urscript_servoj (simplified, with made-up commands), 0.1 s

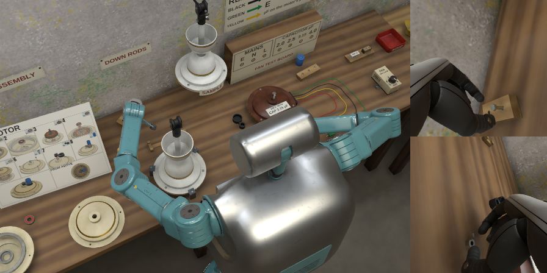R joints 31 69 -66 125 18 -45 32, 383 -269 864, 16 -20 -97, 78 63 0, 13, tips 17 27 107, 17 67 108, 6 43 74. L joints 66 22 -62 58 43 -52 -4, 677 202 934, 17 29 -94, -84 55 1, 14, tips 15 -27 124, 15 -67 125, 6 -43 74. Torso joints 369. Base. Camera -373 444 2452, 47 -26 -84, -46 -89 1
right: servoj([0.5444, 1.2058, -1.1556, 2.1813, 0.3113, -0.7807, 0.5528])
right: rq_move(221)
right: set_thumb([0.017, 0.027, 0.107])
right: set_index([0.017, 0.067, 0.108])
right: set_middle([0.006, 0.043, 0.074])
left: servoj([1.1579, 0.3916, -1.0846, 1.0191, 0.7443, -0.9034, -0.0706])
left: rq_move(219)
left: set_thumb([0.015, -0.027, 0.124])
left: set_index([0.015, -0.067, 0.125])
left: set_middle([0.006, -0.043, 0.074])
set_torso([0.369])
set_base([0.000, 0.000, 0.0000])

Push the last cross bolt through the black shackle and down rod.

right: set_index([0.017, 0.066, 0.108])
left: servoj([1.1600, 0.3449, -1.0866, 0.9525, 0.6892, -0.8863, -0.0125])
set_base([0.000, 0.000, 0.0003])
